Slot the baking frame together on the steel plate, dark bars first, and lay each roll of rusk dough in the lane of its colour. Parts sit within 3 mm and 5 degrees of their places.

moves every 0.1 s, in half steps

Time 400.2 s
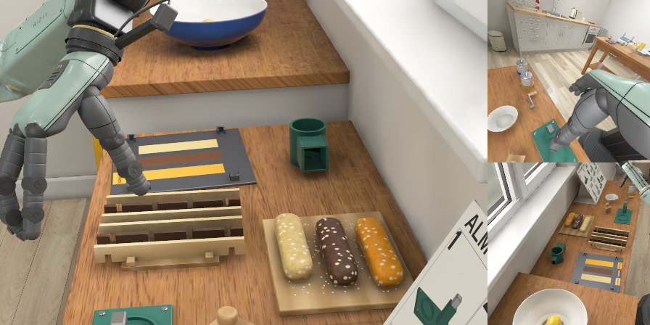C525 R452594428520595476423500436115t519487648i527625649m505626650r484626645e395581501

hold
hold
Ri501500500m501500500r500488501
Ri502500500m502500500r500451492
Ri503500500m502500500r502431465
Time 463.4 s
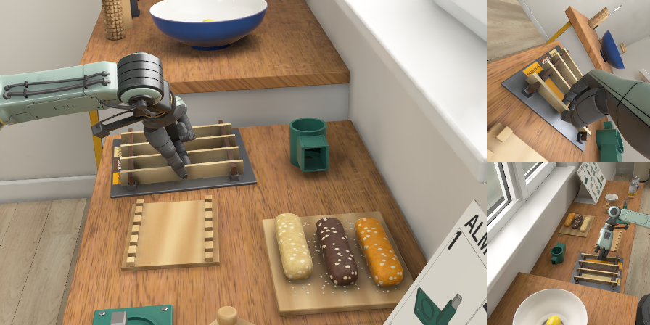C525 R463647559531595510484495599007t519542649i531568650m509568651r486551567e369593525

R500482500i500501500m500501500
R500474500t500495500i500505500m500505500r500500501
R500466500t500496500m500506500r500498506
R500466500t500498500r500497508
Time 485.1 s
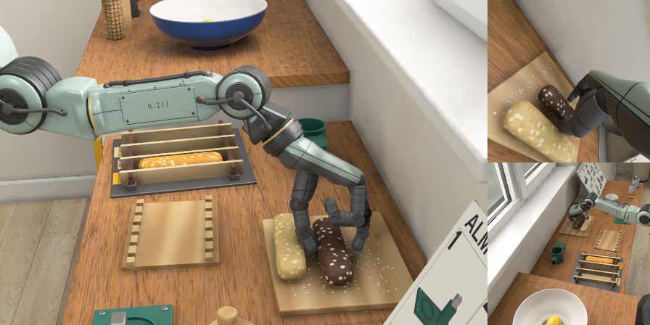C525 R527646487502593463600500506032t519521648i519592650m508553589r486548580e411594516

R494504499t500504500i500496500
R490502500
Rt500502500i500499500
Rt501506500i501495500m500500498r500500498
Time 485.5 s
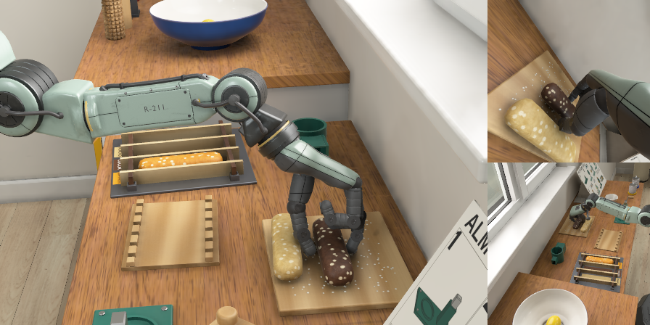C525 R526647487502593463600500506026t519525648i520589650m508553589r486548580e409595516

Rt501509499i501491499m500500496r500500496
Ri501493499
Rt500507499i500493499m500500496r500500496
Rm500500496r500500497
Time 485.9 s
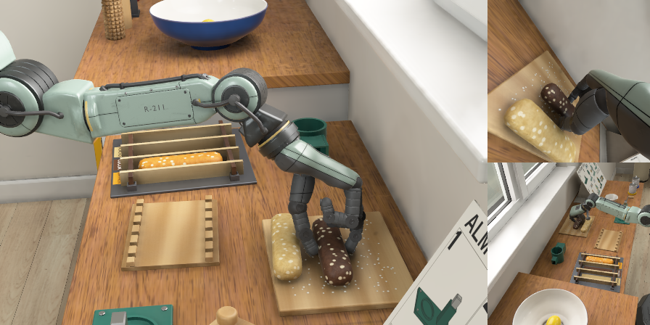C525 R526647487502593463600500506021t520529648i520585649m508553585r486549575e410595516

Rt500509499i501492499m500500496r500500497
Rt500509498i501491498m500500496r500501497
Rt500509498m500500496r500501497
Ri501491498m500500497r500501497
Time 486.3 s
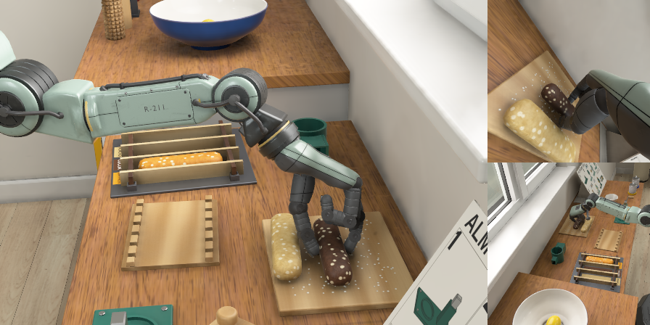C525 R526647487502593463600500506018t520531648i520584649m508553579r486549571e410595516

R500496500i501491499m500501497r500501497
R500492500
R500486500
R500480500t500509498m500500499r500501499
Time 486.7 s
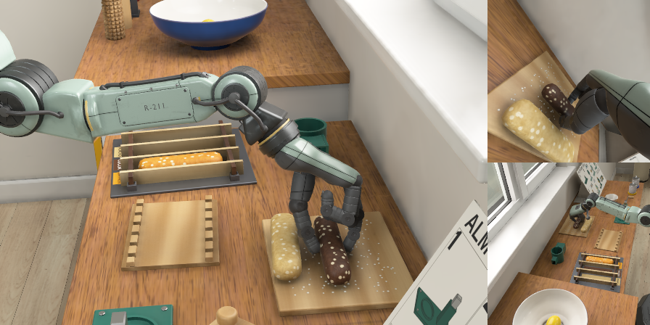C525 R526646487502593463600500506017t520532648i520582650m508554576r486550568e410595516

R498472500
R498462500
R500460500
R502464500
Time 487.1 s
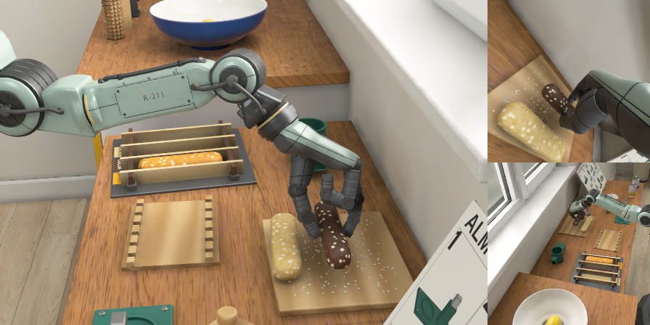C525 R526639487503593463600500507016t519532648i520582650m508554576r486551568e410595516

R497468505
R490472512498494500500i501491498
R477478527498486500500
R465482546500478500500
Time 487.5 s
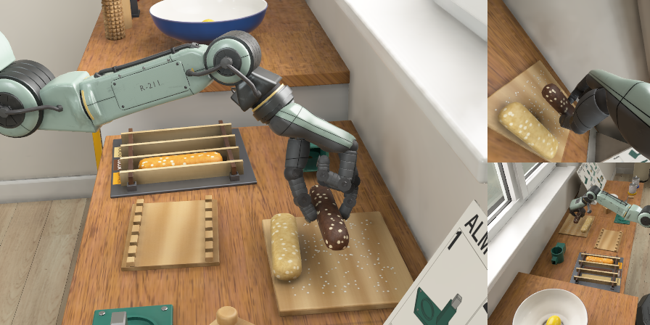C525 R524632490504592462599500511016t519533648i520582650m508554576r486551568e408596516

R455488560500470500500
R449492568500466502500
R445496571500464502500
R445498571500464502500t501509499
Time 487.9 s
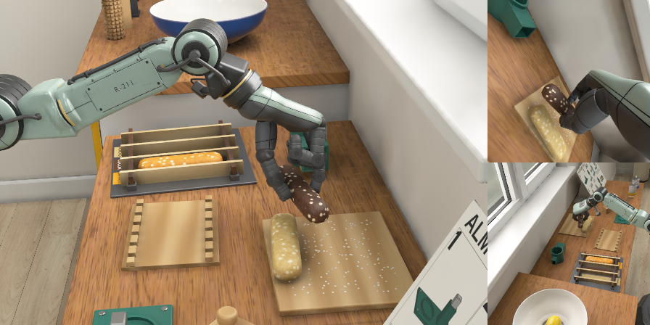C525 R513630505514592464593500536016t519533648i520581650m508554576r486551568e398603520

R445500571500462502500
R447500570502462502500
R447500570502464502500
R446500573500464500500
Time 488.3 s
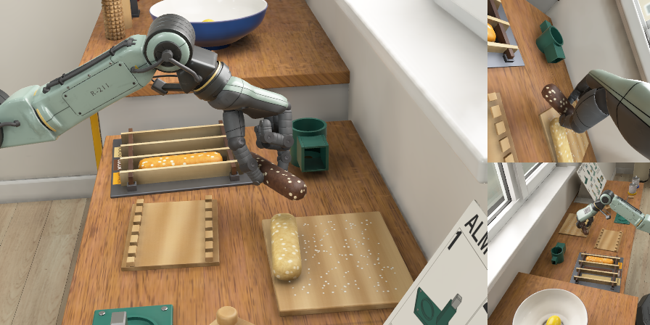C525 R504630519522592469582500557016t520533649i520581650m508554576r486551568e388608522

R446502573500464502500
R447500570500462502500
R447500570500462502500
R447502570502464502500
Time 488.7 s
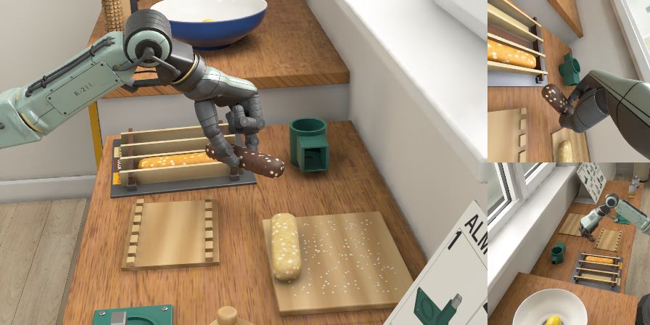C525 R491630537531592476560501580015t520533649i520581650m508554576r486551568e381610525

R447500570502464502500
R447500568500462502500
R447500570500462502500
R447500570500464502500
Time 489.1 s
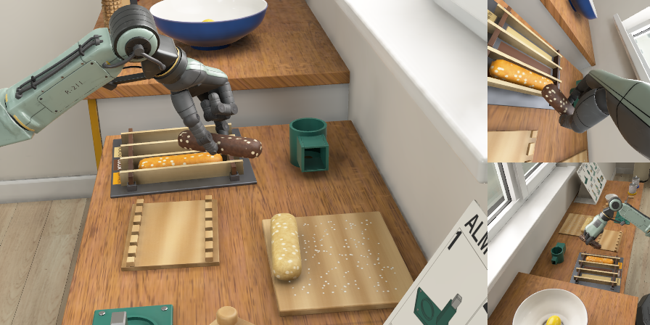C525 R480630552536592485536501593015t520533649i520581650m508554576r486551568e375612527

R447500570502464502500
R447500570502462502500
R447500570500462502500
R450502572500464500500
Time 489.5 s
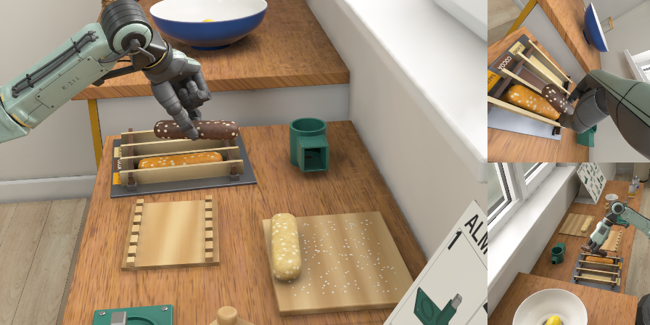C525 R470630566538592495512501599015t520533649i520581650m508554576r486551568e372613529

R454508565502466502500
R460512553502472502500
R471516539500480502500
R484522522500488502500
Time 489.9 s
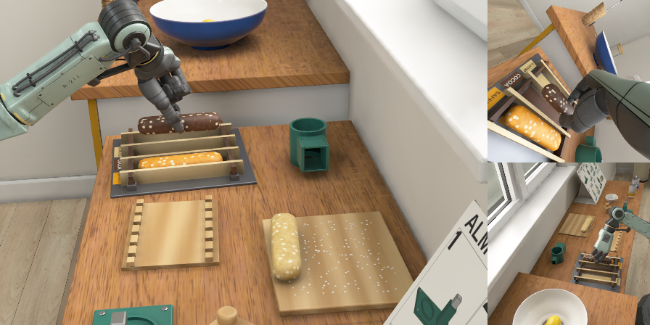C525 R461632580538592503489501599015t520533649i520582650m508554576r486551568e371613530

R492524510
R496524503502498500500
R498518500
R500512500
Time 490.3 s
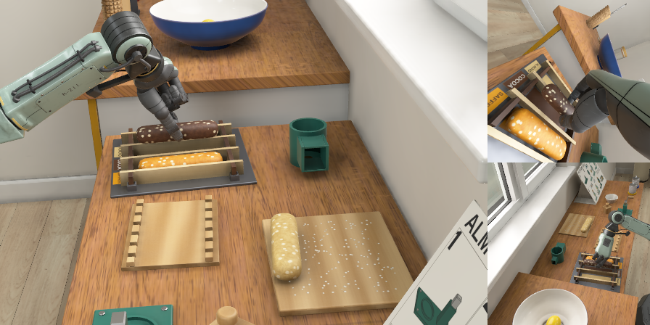C525 R459638582538592505485500599015t520533649i520581650m508554576r486551568e369613530

R500508500
hold
hold
hold
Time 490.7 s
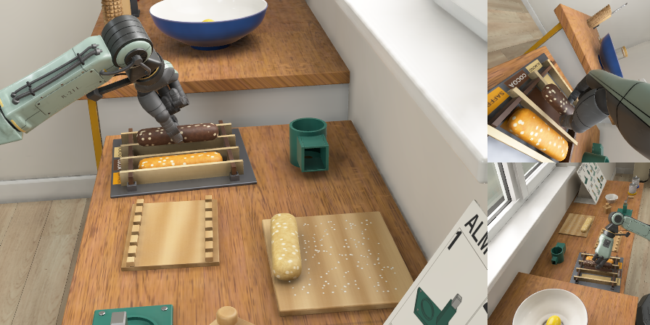C525 R459639582538592506485500599015t520533649i520581650m508554576r486551568e368613530

R495500497501500494500
R491504494501500487500
R491506494504500481500
R493508497505500474500
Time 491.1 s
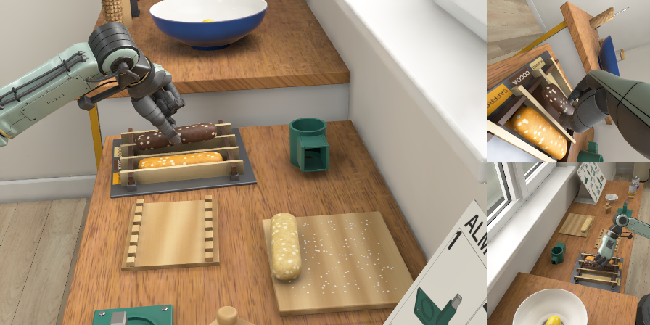C525 R458640581548587507485500599015t520533649i520581650m508554576r486551568e362614528

R494512499504500471500
R494512501504500469500
R496510501505500473500
R496508499504500479500
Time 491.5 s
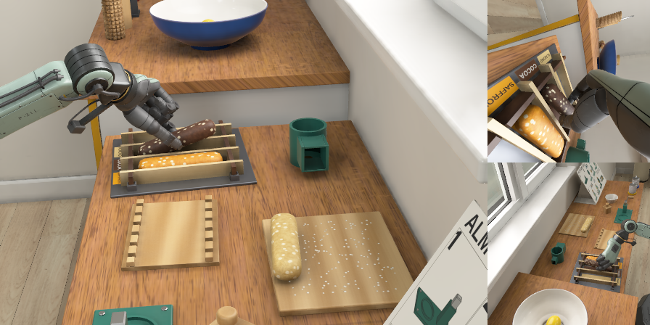C525 R458642581564577509485500599015t520533649i520581650m508554576r486551568e350615525

R498506498501500487500
R498504498500500492500
R500502500501500496500
hold
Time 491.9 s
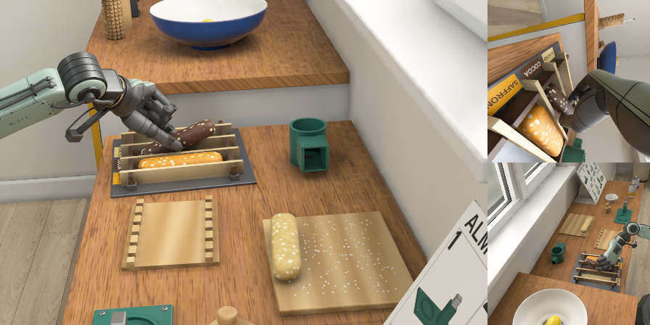C525 R458643581569572510486501599015t520533649i520581650m508554576r486551568e345615524

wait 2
Rt500504499i501496499
Rt499500500i500499500
Rt500499500i500501500
hold
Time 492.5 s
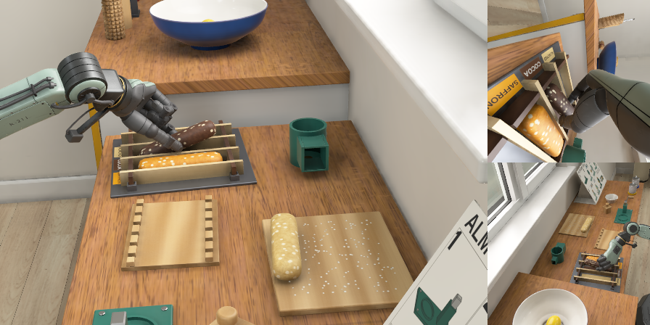C525 R458643581569572510486500599017t520532649i520582650m508554576r486551568e345615524

Rt500499500i500501500
Rt500495500i500504500m500499504r500499503
Rt500494500i500505500m500499507r500498507
Rt500495500m500500507r500497508
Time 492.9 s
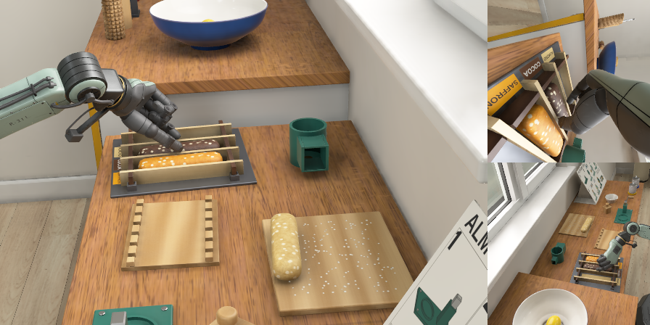C525 R458643581569572510486500599021t520529649i520585650m508553578r486551570e345615524

Ri500501500m500500507r500499507
Rm500500507r500500505
R500496500r500500503
R500488500
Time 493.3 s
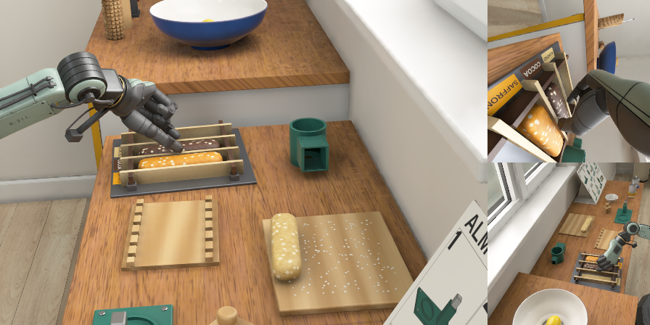C525 R458643581569572510486500599026t520525649i520587650m508553588r486549579e346615524

R500478500
R500470500
R503468495500502500500t500496500i500504500
R508472488500506502500t500495500
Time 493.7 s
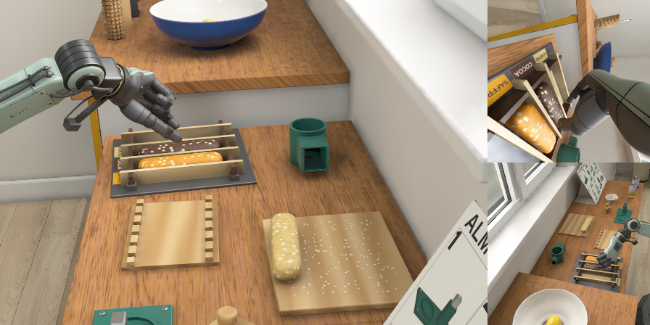C525 R458637581569572509486500599027t520525649i520588650m508553589r486548579e347615525

R517476476499514504500
R527480462499524506500
R536486448499530506500
R540490439500534508500
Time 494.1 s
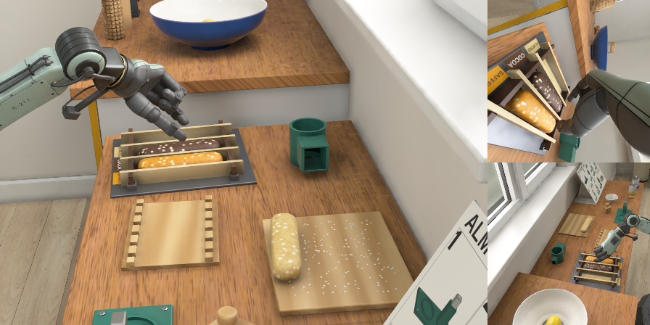C525 R462633574567574500499500600032t520521649i520591650m508553589r486548579e350615525

R542494436500536508500
R542496436500536508500
R544498436502536508500
R544496438501536506500
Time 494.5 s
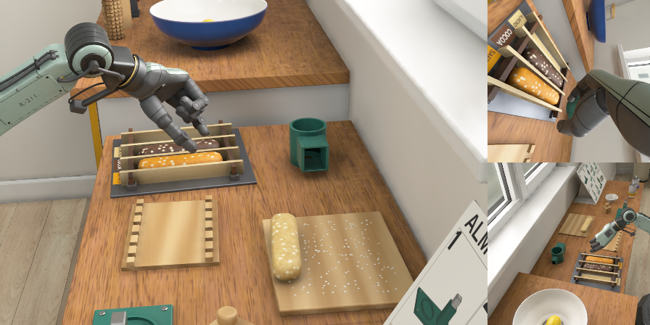C525 R472632557559579482529500596032t520521649i520591650m508553589r486548579e355615526

R544496436501536506500
R544496436502536508500
R544496436504536507500
R544498436504536507500
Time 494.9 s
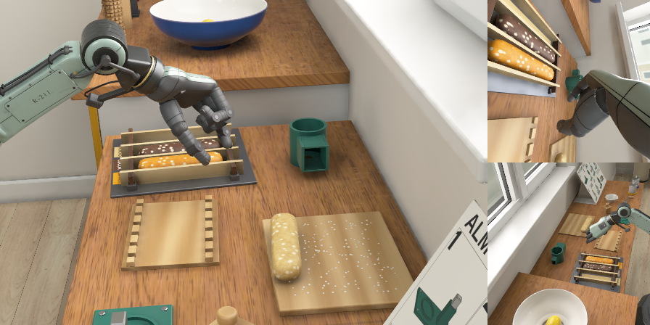C525 R480631544549582471550500586032t520521649i520591650m508553589r486548579e363614526

R543498434503536505500
R543496434503536505500
R544496436505536505500
R545496433505536505500
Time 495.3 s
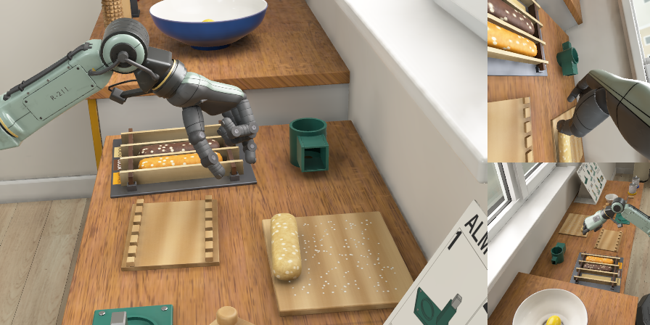C525 R490631527534586462574500567032t520521649i520591650m508553589r486548579e373613525

R545498433505536505500
R545498433505536505500
R543496434505536505500
R543496432507536503500
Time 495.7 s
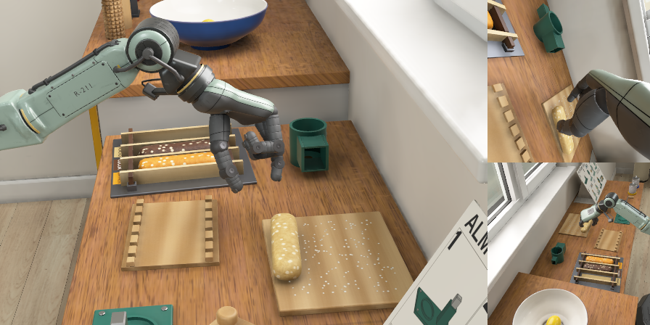C525 R500630512518589459590501544032t520521649i520591650m508553589r486548579e384609523

R543498434507536503500
R545502433507536503500
R540504439506532501500
R532508448506526499500
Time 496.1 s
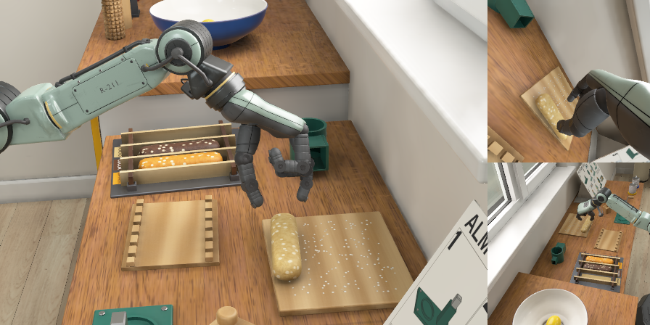C525 R508631497506592461598502518032t520521649i520591650m508553589r486548579e395604519

R523514465504518499500
R514522479502510500500
R506526491500504500500
R502524500
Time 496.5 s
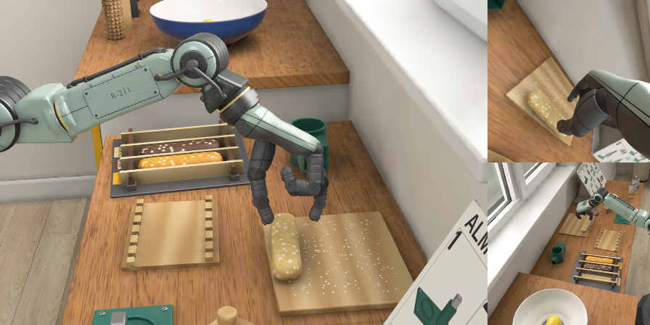C525 R512635491502593463600501509032t520521649i520591650m508553589r486548579e399602518

R500520502
R500514502
R500508500
hold
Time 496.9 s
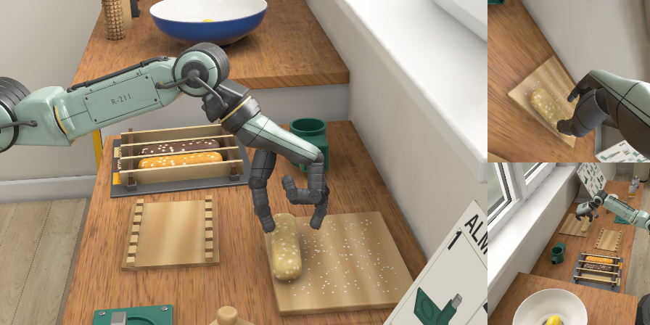C525 R512638491502593463600501509032t520521649i520591650m508553589r486548579e398603518

hold
hold
R494500501500506500500
R488500502500510498500
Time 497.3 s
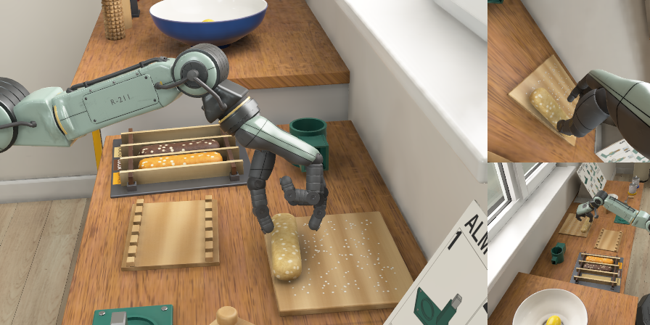C525 R511639492501593463600501506032t520521649i520591650m508553589r486548579e398603518

R486500501500512498500
R486500501500510498500
R492502500500506500500
R498508500
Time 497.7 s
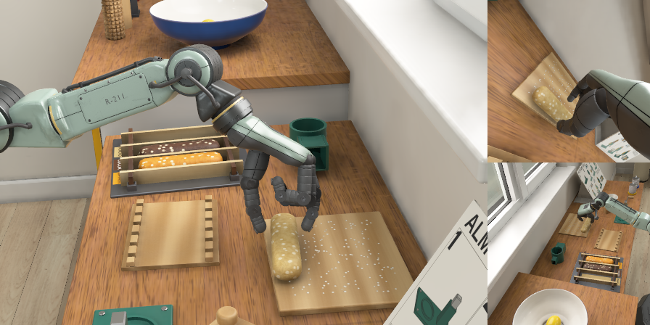C525 R509639492500593463600500500032t520521649i520591650m508553589r486548579e395604519

hold
R500502500
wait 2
R500506500
R500512500
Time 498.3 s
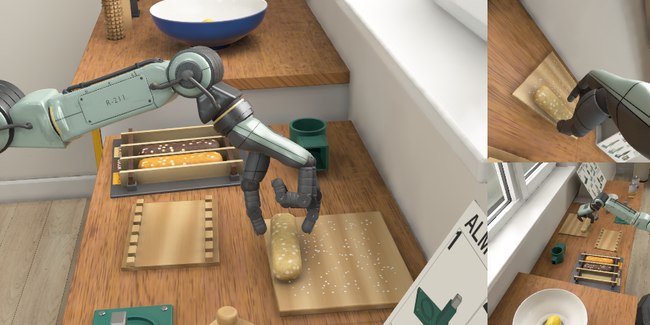C525 R509640492500593463600500500032t520521649i520591650m508553589r486548579e395604519

R498518500
R498522500
R500522500500500498500
R500518500
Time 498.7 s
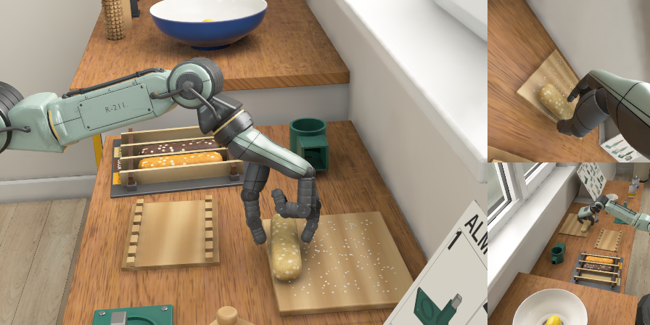C525 R508645492500593463600500500032t520521649i520591650m508553589r486548579e394605519

R500512500
R500508500
hold
hold
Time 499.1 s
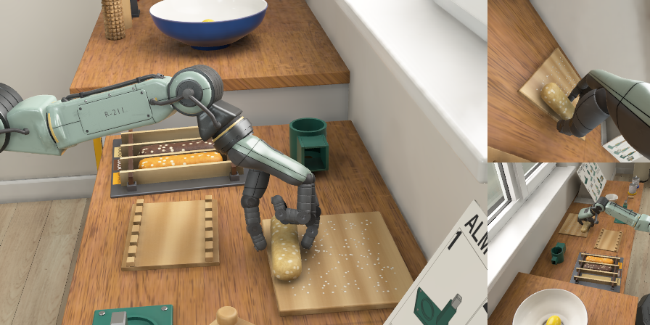C525 R508647492500593463600500500032t520521649i520591650m508553589r486548579e394605519

Rt500503500i500499500
Rt500507500i500496500
Rt500506500
Rt500505500i500496500
Rt500504500i500496500
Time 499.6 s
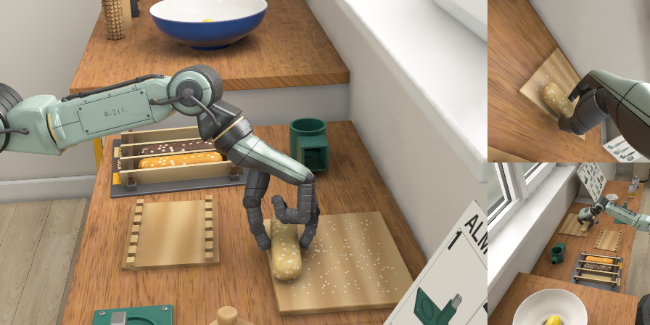C525 R508647492500593463600500500024t520527649i520588650m508553589r486548579e394605519

Rt500504500
Rt500501500i500499500
Rt500504499i500496499m500500499r500500499
Rt500508498i500492499m500500496r500500496
Rt500509498i501491499
R500500500t500510498i501490498m500500496r500500496
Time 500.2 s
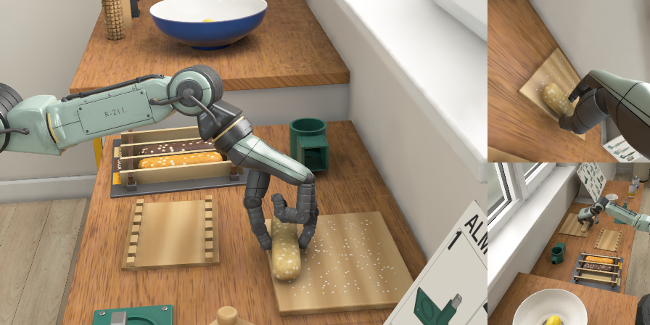C525 R508647492500593463600500500020t520530648i520585650m508553586r486548576e394605519

Rm500500496r500500497
Rm500500496r500500497
Rm500500496r500501497
hold
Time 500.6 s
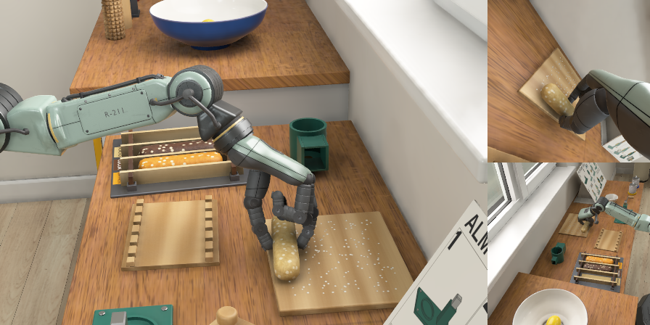C525 R508647492500593463600500500018t520531648i520583649m509553581r486549572e394605519

Rt501509498i501492499m500500496r500501497
R500496500
R500490500m500501497r500501497
R500482500
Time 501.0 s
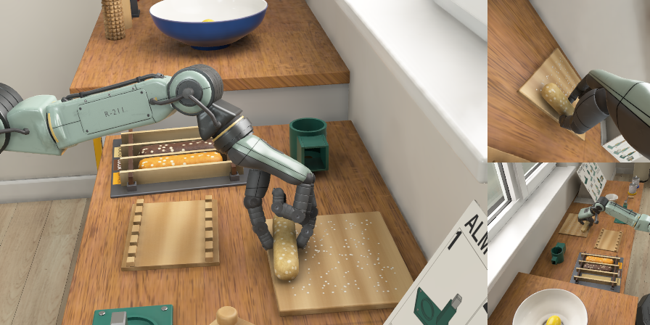C525 R508646492500593463600500500016t520532648i520583650m509553577r486550569e394605519

R500474500
R500466500i501491499r500501499
R500462500
R500462500
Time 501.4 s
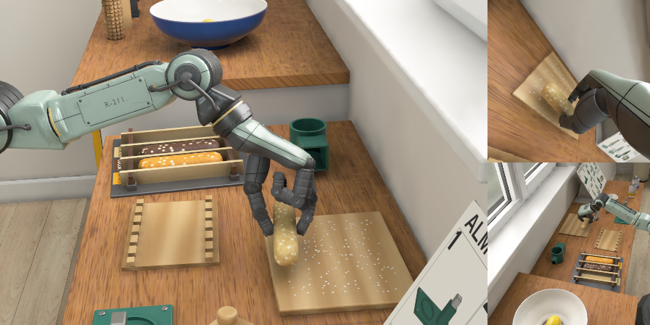C525 R509639492501593463600499500016t520532648i520582650m509554576r486551567e395604519

R498466502t500510499i501491498
R494470509500496500500
R488474521500490502500
R478480541500482502500
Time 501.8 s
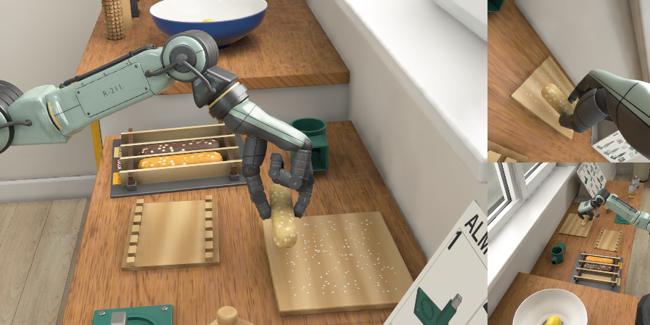C525 R507633494502593463600500504016t520533649i520581650m509554576r486551567e395604520

R467486560500472500500
R462492573500466500500
R459494578500464500500
R457496578500462500500
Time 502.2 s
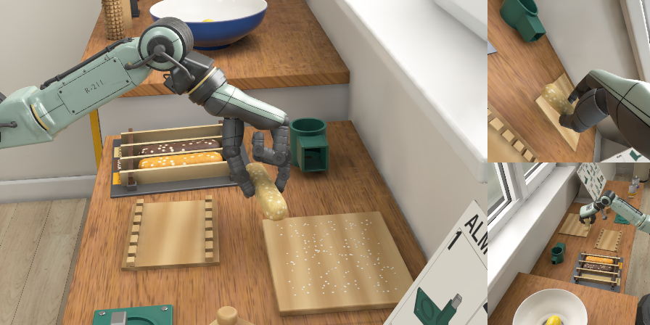C525 R501631507509593464597500524015t520533649i520581650m509554576r486551567e387608523

R457498578500462502500
R457500580500462502500
R457500578500462500500
R457500578500462500500
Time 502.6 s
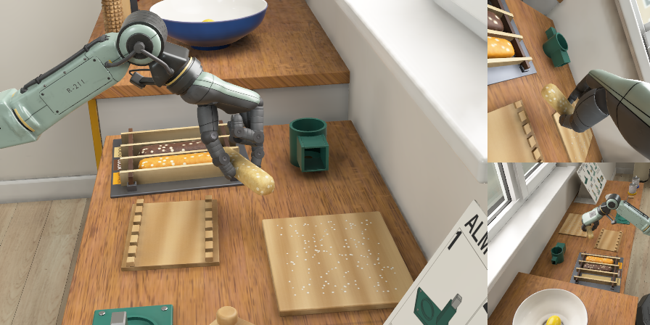C525 R491630526521592467584500554015t520533649i520581650m509554576r486551567e378611525

R457500578502462502500
R457500580502462502500
R459500580500462502500
R459500578500462502500
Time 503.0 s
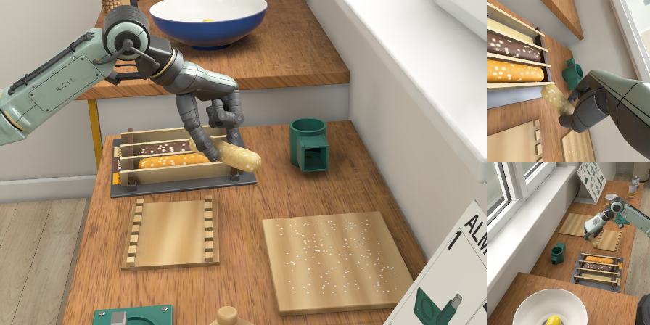C525 R483631544529592474566500575015t520533649i520581650m509554576r486551567e373613527

R459498578502462500500
R459500578502462500500
R459500578500462502500
R459500578500462502500
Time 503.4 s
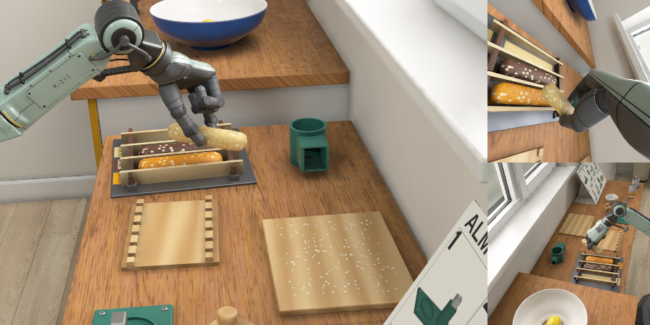C525 R474630562535592483542501591015t520533649i520581650m509554576r486551567e370613529

R459500578502462502500
R459498578502462502500
R459498578500462500500
R461502580500462500500
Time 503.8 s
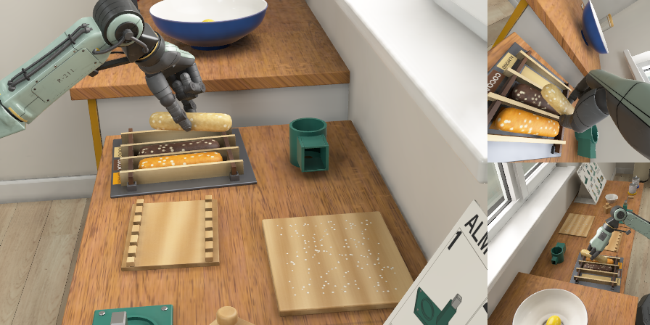C525 R465630579538592494514501599015t520533649i520581650m509554576r486551567e370613531

R462506575502462502500
R466508564502468502500
R474512550502474502500
R483518534502484502500
